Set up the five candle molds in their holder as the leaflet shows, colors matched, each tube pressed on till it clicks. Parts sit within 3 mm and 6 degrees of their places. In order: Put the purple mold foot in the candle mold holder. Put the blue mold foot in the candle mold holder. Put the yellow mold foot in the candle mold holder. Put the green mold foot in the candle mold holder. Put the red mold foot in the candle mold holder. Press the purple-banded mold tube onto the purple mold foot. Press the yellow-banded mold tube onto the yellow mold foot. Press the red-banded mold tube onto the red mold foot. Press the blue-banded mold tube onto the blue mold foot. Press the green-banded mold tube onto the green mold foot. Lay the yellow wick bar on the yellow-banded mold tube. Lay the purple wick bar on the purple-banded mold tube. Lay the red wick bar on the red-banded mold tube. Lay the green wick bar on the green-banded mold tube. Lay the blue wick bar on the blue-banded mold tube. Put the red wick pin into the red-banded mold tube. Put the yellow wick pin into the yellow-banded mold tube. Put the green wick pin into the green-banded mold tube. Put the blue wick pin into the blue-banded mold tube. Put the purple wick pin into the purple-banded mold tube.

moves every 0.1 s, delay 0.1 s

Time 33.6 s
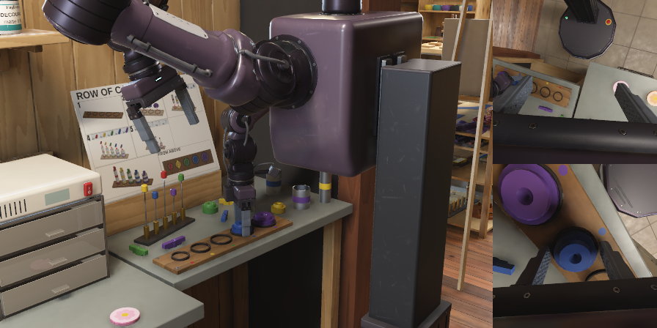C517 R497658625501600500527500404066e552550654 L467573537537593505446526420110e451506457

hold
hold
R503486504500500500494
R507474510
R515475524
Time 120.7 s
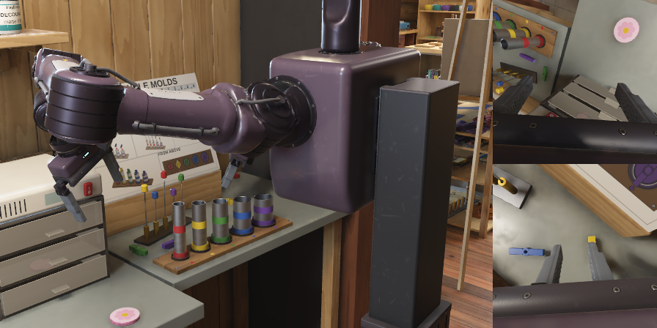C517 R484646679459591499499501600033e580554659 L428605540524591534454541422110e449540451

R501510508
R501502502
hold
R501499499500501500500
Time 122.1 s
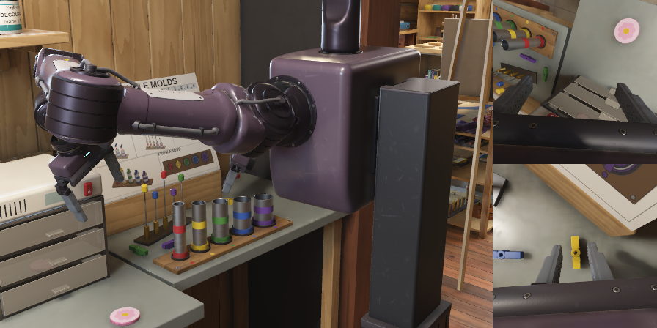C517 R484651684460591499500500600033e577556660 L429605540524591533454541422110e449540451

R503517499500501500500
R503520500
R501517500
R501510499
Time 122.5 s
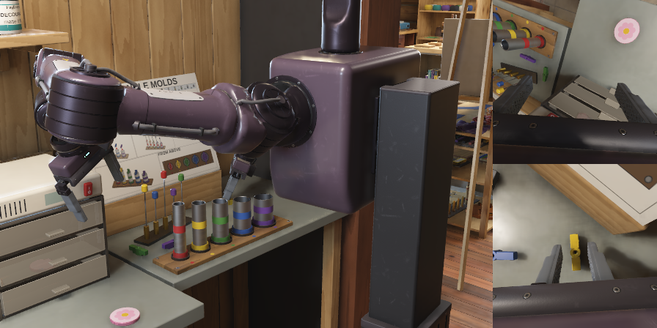C517 R485657684460592500500500600033e576559659 L429605540524591534454541422110e449540451

hold
R501499499
hold
R501499499500500500467
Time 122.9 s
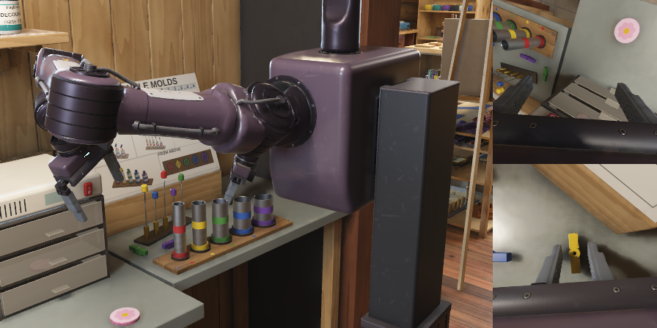C517 R485660684460592500500500600033e575560659 L429605540524591534454541422110e449540451

hold
hold
hold
hold
hold
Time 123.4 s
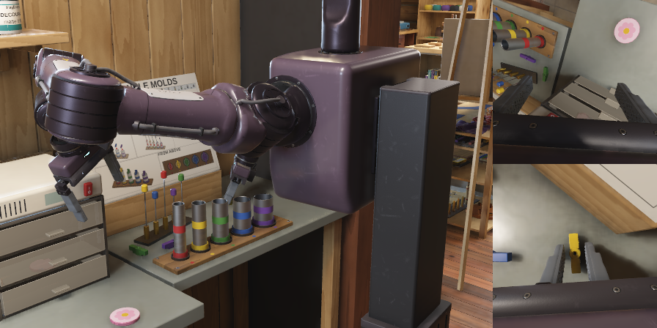C517 R485660684460592500500500600019e575560659 L429605540524591534454541422110e449540451

hold
hold
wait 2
R501484499501503501500
R500467497501506501500
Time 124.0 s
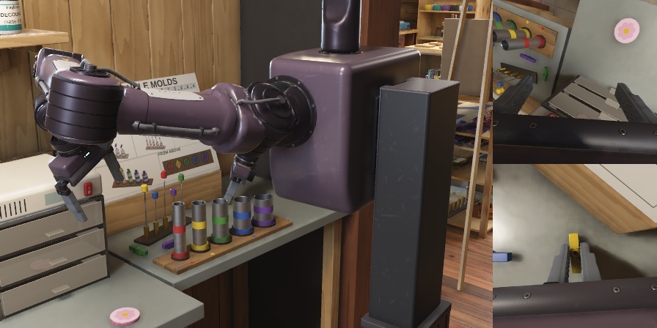C517 R485659684460592500501500600014e575560659 L429605540524591534454541422110e449540451

R499456491500508500500e509481501
R499454483499510499500
R496456473500511500500
R494463464500511500500
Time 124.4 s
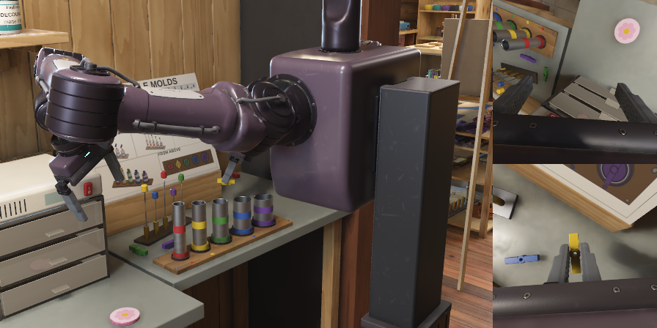C517 R484640679459591506515500599014e581553659 L429605540524591533454541422110e449539451

R493472457500511499500
R492480452499511499500
R491486450500511500500
R492490449500511500500e473491499
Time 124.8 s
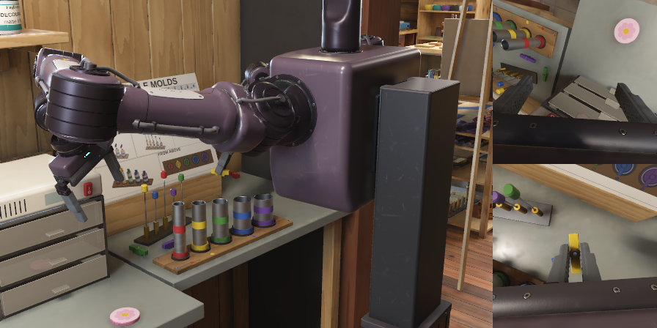C517 R481629659461591513531500595014e581549659 L429605540524591533454541422110e449539451

R492492447500511500500e466491498
R492492448500511500500e460493496
R492493448499511500500e455493493
R492494448499512500500e450491488
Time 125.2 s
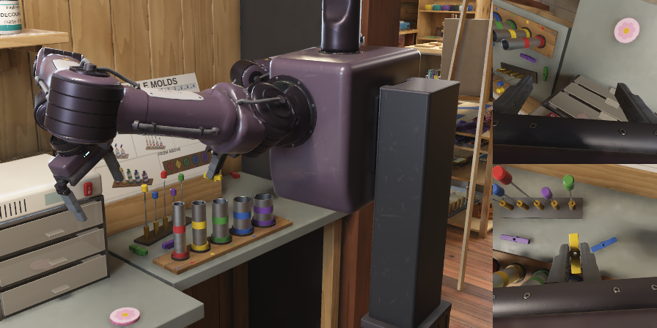C517 R477626637464591519546500589014e568546658 L429605540524591534454541422110e449539451

R492493447500512500500e444481480
R492493448500511500500e444468471
R493494450500511500500e447461462
R494496453500510500500e453465457
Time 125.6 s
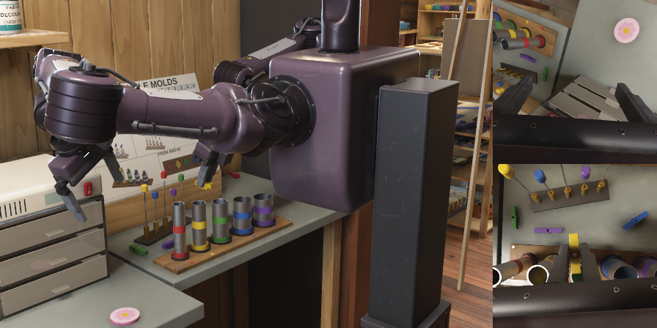C517 R473623614467591525561500579014e545537650 L428605540524591533454541422110e449539451

R496500463500508500500e464476462
R498504474499506500500e475486471
R500504487499504500500e487494485
R501501497e496499496
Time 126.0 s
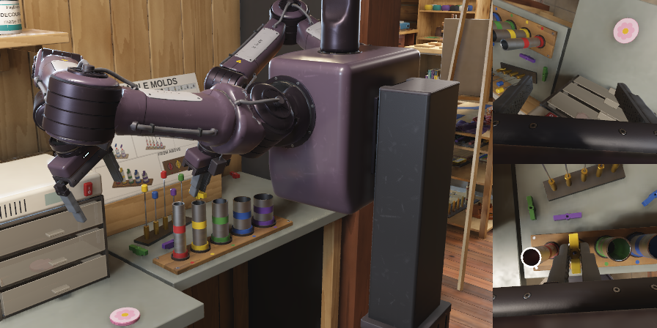C517 R471624599471591528569500572014e528525633 L428605540524591534454541422110e449539451

Re499500499
hold
hold
R502503500
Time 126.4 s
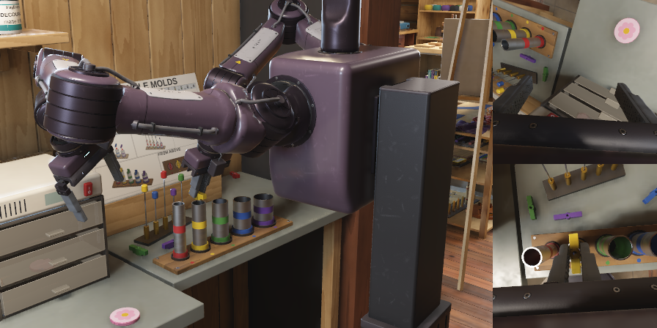C517 R471624599471591528570500572014e527525632 L429605540524591533454541422110e449539451

R502507501
R502508502499501501500
R502507501
R502504500500500500500
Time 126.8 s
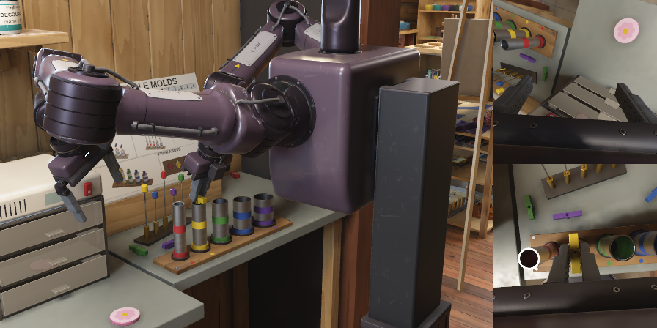C517 R471627599471591528570501571014e527526632 L428605540524591534454541422110e449539451

R502501500
hold
hold
hold
hold
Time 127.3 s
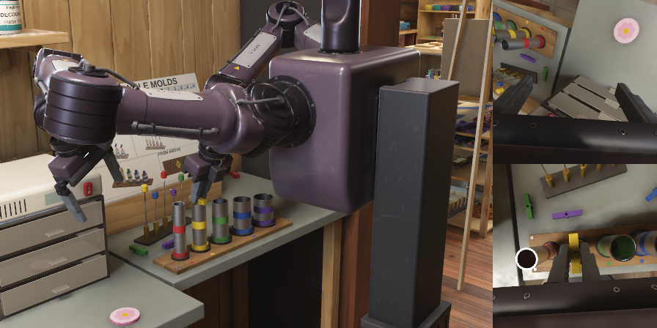C517 R471628599471591528570501571014e526527632 L428605540524591534454541422110e449539451

hold
hold
R502499500
hold
hold
R502500501500500500512
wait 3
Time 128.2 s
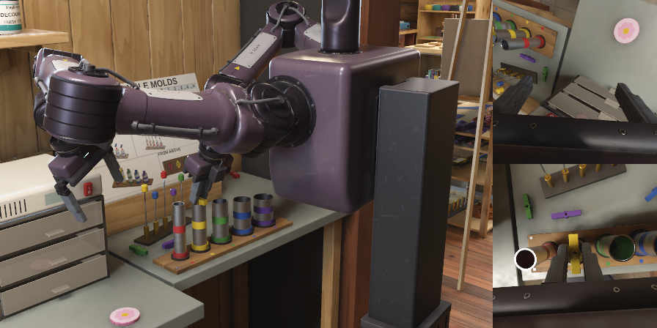C517 R471628600471591528570500571025e527527633 L428605540524591534454541422110e449539451

hold
hold
R501487500498500499540
R499476501496499496540
R491478506493498492540
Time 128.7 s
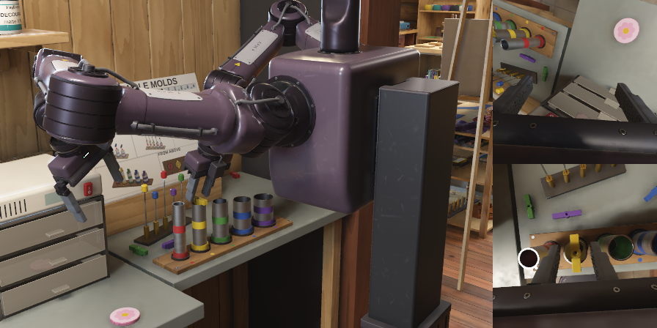C517 R471624600472592526570501571047e528526633 L428605540524591534454541422110e449539451

R481487512490498490534
R475498515489498489500
R475508515489498488500
R479518513489498488500
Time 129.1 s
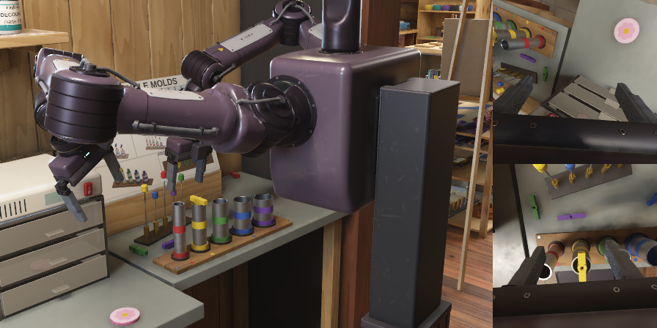C517 R462621605487598512568500574086e530526635 L429605540524591534454541422110e449539451

R484527510490499489500
R489535507494499494500
R493542505e484524491
R498543503
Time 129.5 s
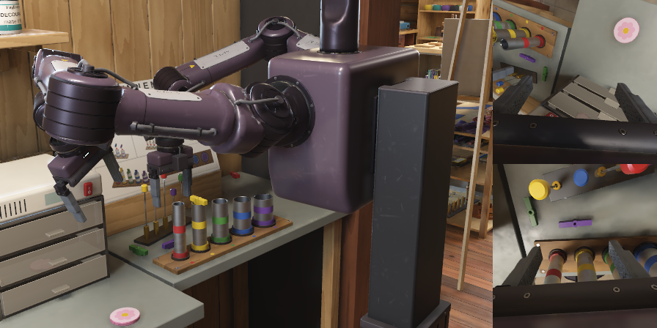C517 R454634609500600500566500575089e522536631 L428605540524591534454541422110e449540451

R500540502
R501533501
R501524500
R502512500
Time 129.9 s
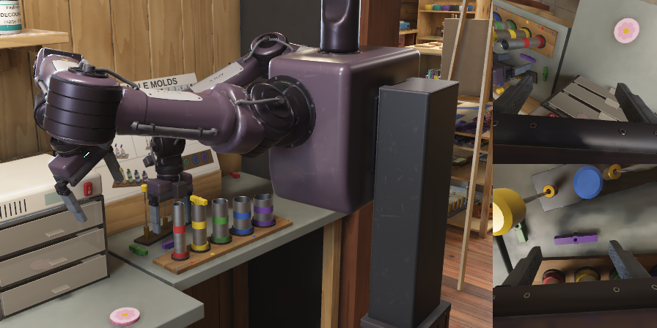C517 R454651609500600500566500575089e518545630 L428605540524591534454541422110e449540451

R502503499
hold
R502499500
R502501500
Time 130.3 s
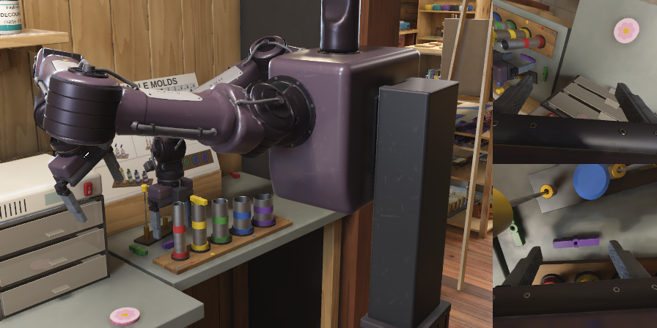C517 R454653609500600500566500575089e517547629 L428605540524591534454541422110e449540451

R502509500
R503517500500500499500
R504520500
R502518501
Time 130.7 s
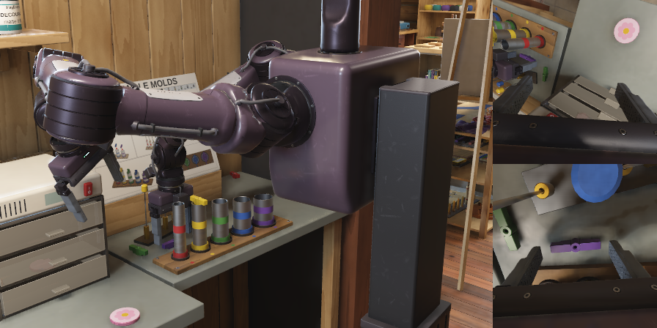C517 R454658609501600500566500575089e517550629 L428605540524591534454541422110e449540451

R502510500
R502502500
hold
hold
R502500500500499500460
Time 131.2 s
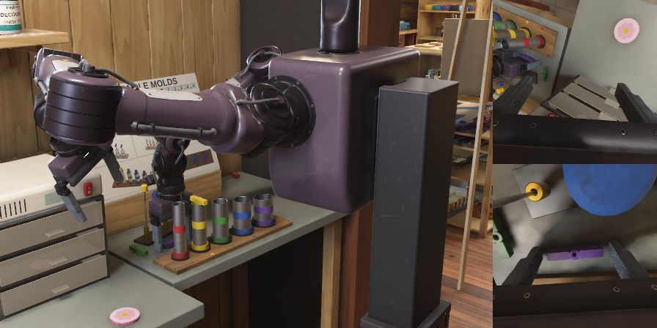C517 R454662609500600500566500575089e516553628 L428605540524591534454541422110e449540451

R501500500500499500460
R501499500500500500460
R502499500500500500460
R502499500500500501460
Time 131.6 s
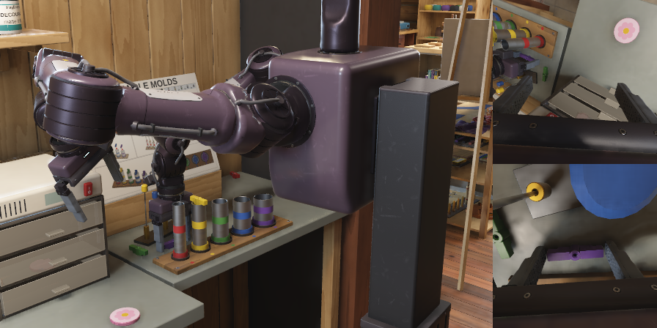C517 R454662609501600500566499575072e516553628 L428605540524591534454541422110e449540451

R502499500500500501490
R502499500500500500490
R501499500500500500490
hold
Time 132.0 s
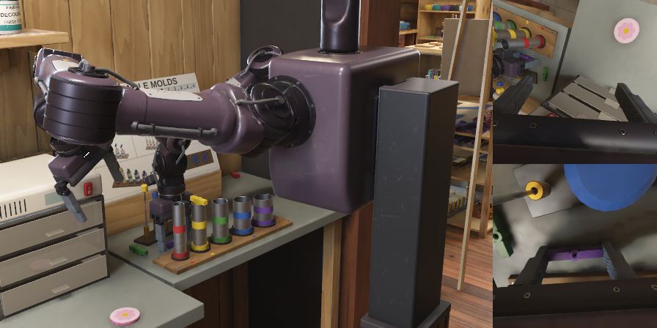C517 R454662609500600500566500575069e516553628 L429605540524591534454541422110e449540451

hold
hold
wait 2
R502484501500506500500
R502467502500511500500
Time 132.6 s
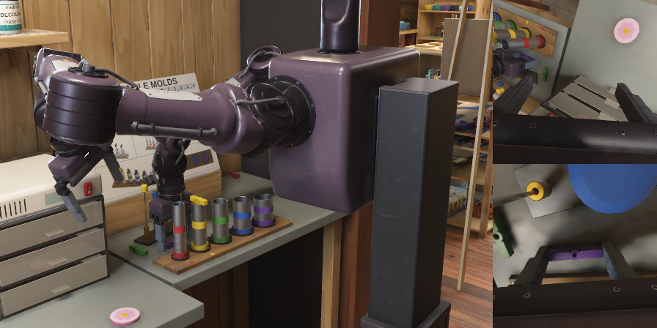C517 R454661609500600500567500575069e516553628 L428605540524591534454541422110e449540451

R501458505500515500500
R501458509500518500500
R501463520500519500500
R504470529500519500500e510485508
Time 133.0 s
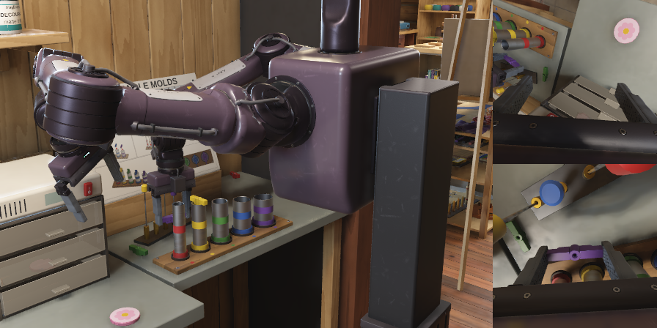C517 R454644612500600500583500556069e520545632 L429605540524591534454541422110e449540451

R515476531499519500500
R526479530500518500500
R534480526500518500500
R537480523500519500500
